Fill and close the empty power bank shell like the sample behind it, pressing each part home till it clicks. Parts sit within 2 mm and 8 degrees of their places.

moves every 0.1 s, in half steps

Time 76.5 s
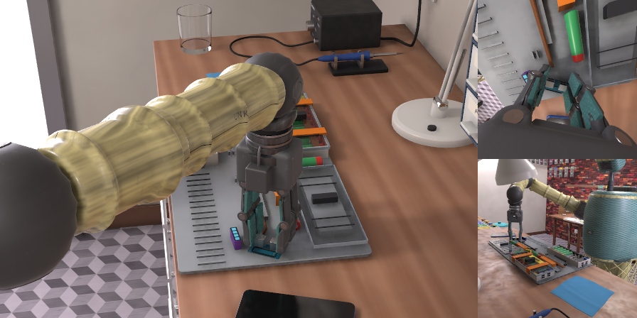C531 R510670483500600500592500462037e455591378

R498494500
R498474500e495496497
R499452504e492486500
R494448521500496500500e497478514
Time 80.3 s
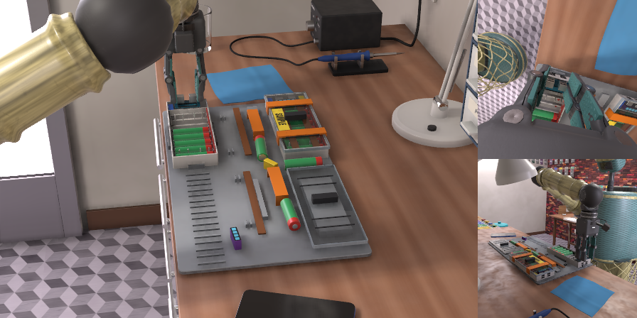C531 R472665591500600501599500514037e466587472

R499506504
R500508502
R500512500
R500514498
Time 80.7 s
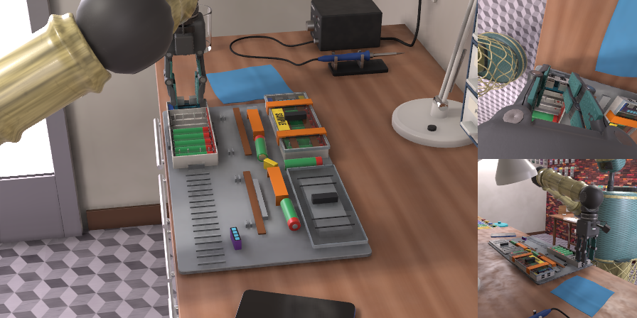C531 R472666591500600501599500514037e467588472

R500510498
hold
R500500500
hold
R500500500500500500510
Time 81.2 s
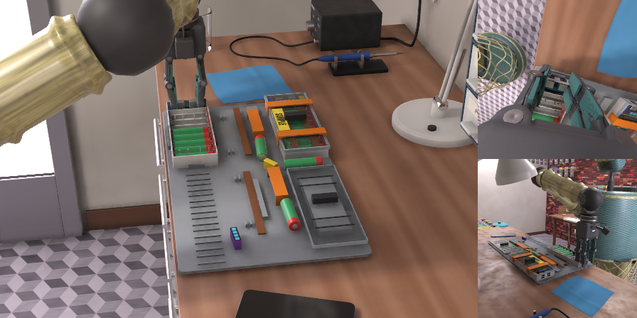C531 R472668591500600501599500514037e467588472

R500500500500500500506
hold
hold
R500498500
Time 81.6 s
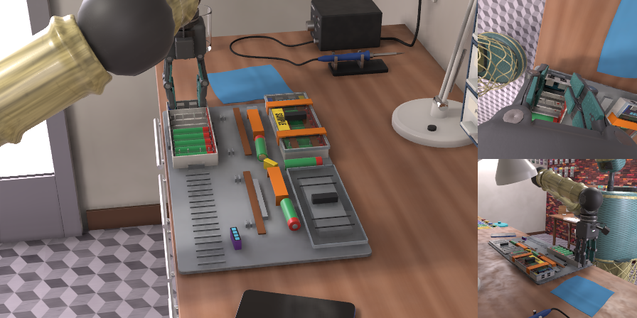C531 R472668591500600501599500514043e467588472

R500492500e500500500
R500488500500500500469
R498492500
R498496500
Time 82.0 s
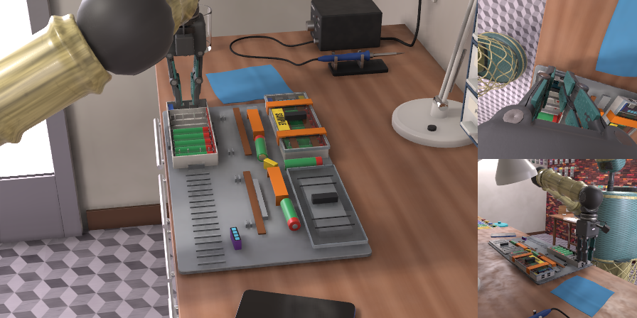C531 R472666591500600501599500514011e467588472

hold
R500500502
R500506502504502501500
R500510500508502500500
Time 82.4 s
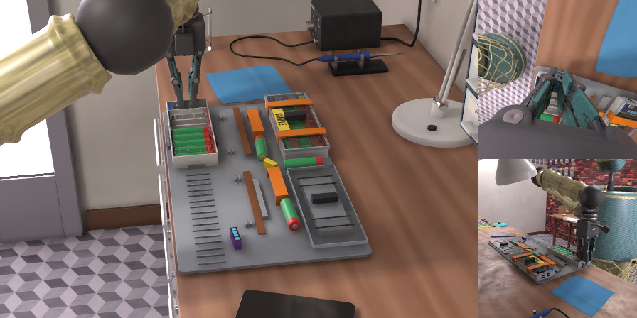C531 R472667591500600502599500514012e467588472

R500514498
R500518500504500501500e509516494
R498524502e509518498
R498532500e508518502
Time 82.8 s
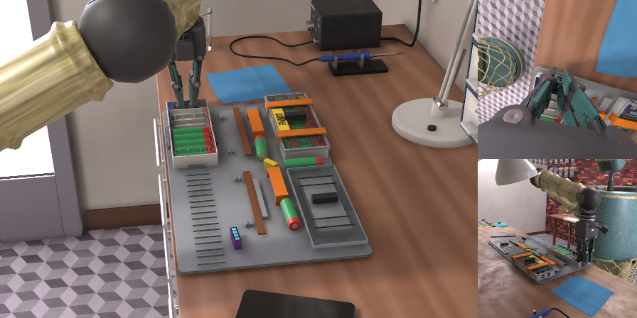C531 R472668591500600505599499513012e468589470

R498534500
hold
hold
R498520502
R498506502
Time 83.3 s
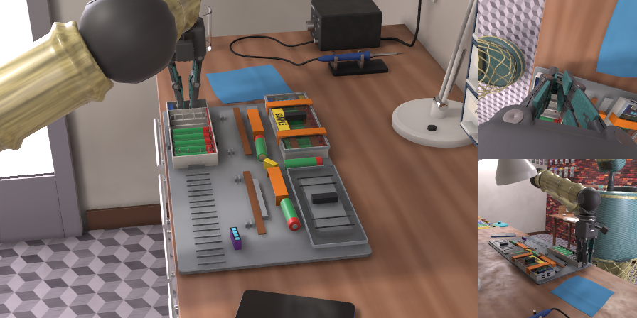C531 R472668591500600505599499513012e468589470

R498488502
R498472498
R504464480500500500500e501488476
R511472457500498500506e507490456
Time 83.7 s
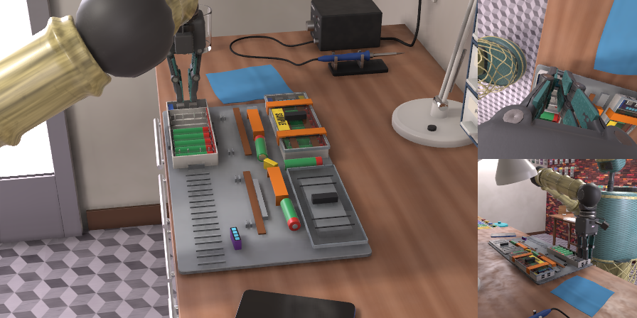C531 R472663589500600505599500514012e467587468

R518488430500498500500e510490433
R523496409498498500500e509492414
R523498397498498500500e509496404
R526498395498498500500e506496401
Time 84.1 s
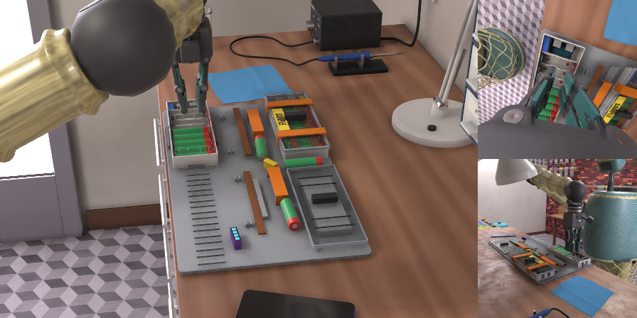C531 R477662571500600504599499515018e469585450

R526500395498498502500e502498400
R525500397498496502500e498500402
R526498395e495502403
R526498395498498500500e491504402
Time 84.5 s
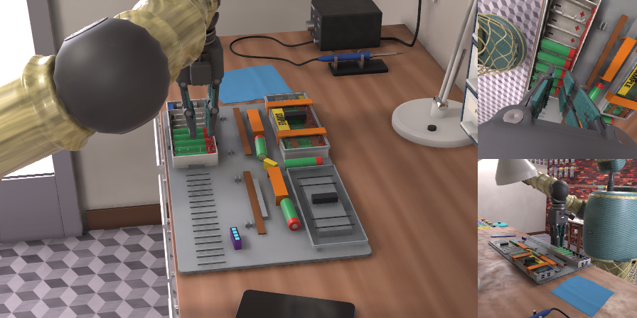C531 R482662552500600504599500517018e469585428

R526500395498498500500e489506406
R526500395496498499500e484508407
R525500397e480508406
R525500399498498502500e478510410
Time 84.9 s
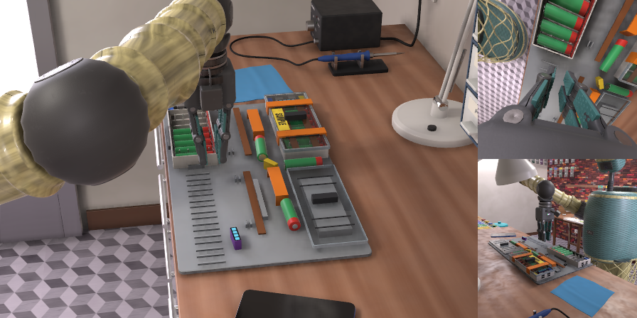C531 R488662526500600503598499519018e466587407

R525500397498496502500e476512409
R526500395e473518411
R525500397498498500500e469516414
R525500399496498499500e467516420
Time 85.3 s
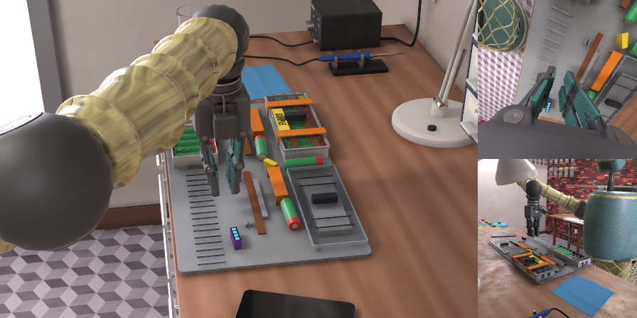C531 R493662503500600502598500521018e460591387

R523504407496498499500e468516428
R520510420498498500500e472518439
R513514446e482516458
R506516471
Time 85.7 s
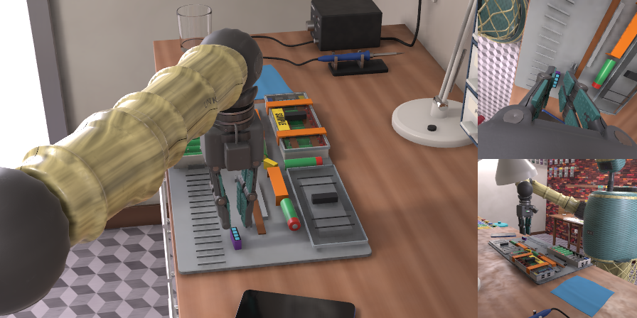C531 R497664486500600501598499522018e454594374

R502512490
R502506498
hold
R500500502
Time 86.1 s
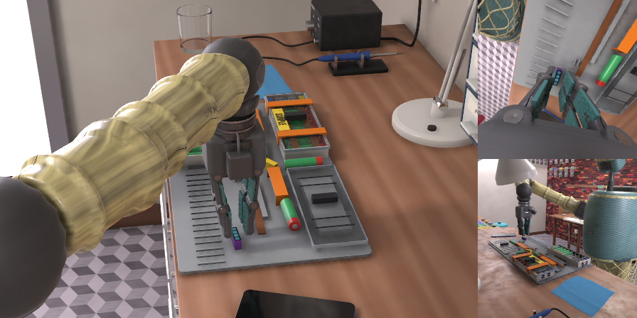C531 R498665484500600501598500522018e454595373

hold
hold
hold
R500512502
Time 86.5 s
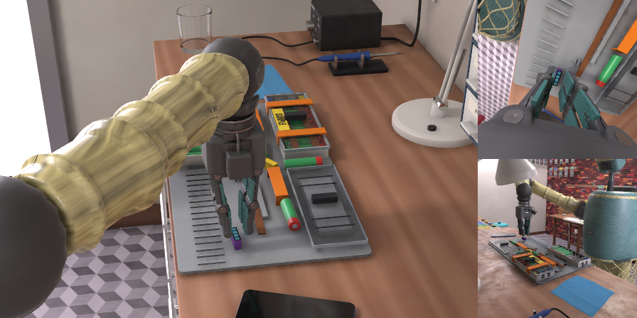C531 R498665485500600501598499522018e454595373

R498522502
R500522502
R500514502
R500508502
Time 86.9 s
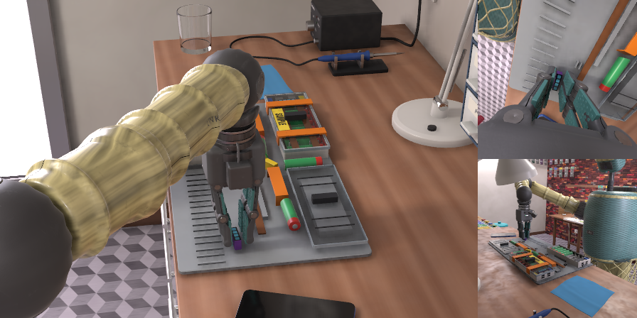C531 R498670485500600501598500522018e454596373

R500504500498500500482
hold
hold
hold
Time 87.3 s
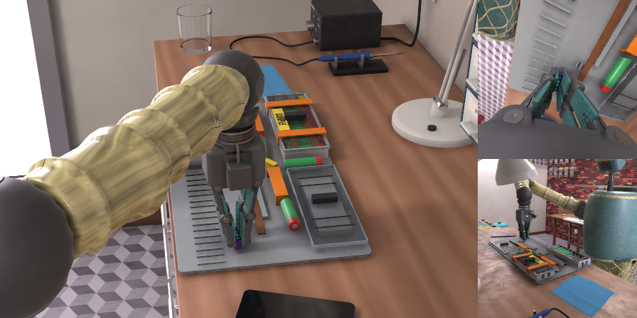C531 R498670485500600500598500522009e455596374

R500494502
R500474502e496496497
R497452504500498500500e494488501
R493448523500490500500
